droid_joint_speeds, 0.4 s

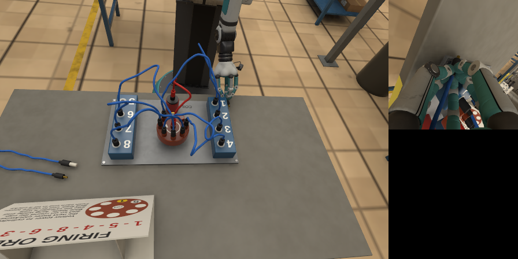R joints -12 47 127 -3 -33 31, 569 114 842, 61 16 -78, 78 -32 54, 5, tips 0 -9 146, 13 -4 147, 6 9 146, -7 10 147, -11 -5 147. Torso joints 755. Base. Camera 1203 -97 1537, -54 9 -84, -2 99 12

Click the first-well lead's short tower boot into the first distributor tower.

[0.00, -0.03, 0.02, 0.00, 0.00, 0.00, 0.93, 0.000, 0.000, 0.000, 0.000, 0.000, 0.000, 0.000, 0.000, 0.000, 0.000, 0.000, 0.000, 0.000, 0.000, 0.000, 0.000, 0.000, 0.000, 0.000]
